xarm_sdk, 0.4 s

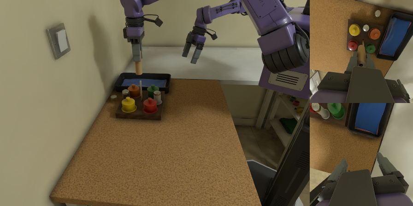R 495 58 163, 17 26 -95, 84 -55 0, 92. L 554 376 251, 0 0 -100, 53 -85 0, 25. Base. Camera 8 932 532, 54 -64 -55, -78 -63 -3
right.set_servo_cartesian([494.6, 58.0, 163.5, 180.0, -18.4, 57.0])
right.set_gripper_position(830)
left.set_servo_cartesian([553.6, 375.9, 250.9, -180.0, -0.1, 31.9])
left.set_gripper_position(230)
base.move(0.0, 0.0, 0.0)

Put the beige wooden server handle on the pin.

right.set_servo_cartesian([494.5, 58.0, 163.5, 180.0, -18.4, 57.0])
left.set_servo_cartesian([558.4, 366.8, 250.3, -180.1, -0.1, 31.9])
left.set_gripper_position(186)
